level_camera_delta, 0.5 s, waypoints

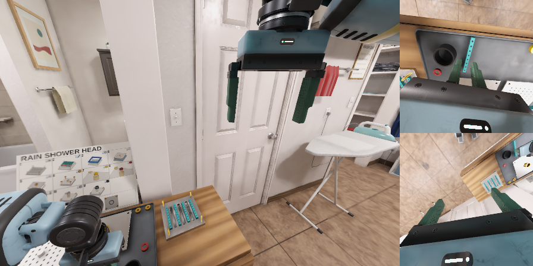R 117 57 235, 0 100 0, -100 0 3, 110. L -252 481 197, 1 100 0, -98 1 -22, 23. Base. Camera 544, 0 36 93, 100 0 0

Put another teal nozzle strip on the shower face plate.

R500500501 L497510496500501500500 B500500500
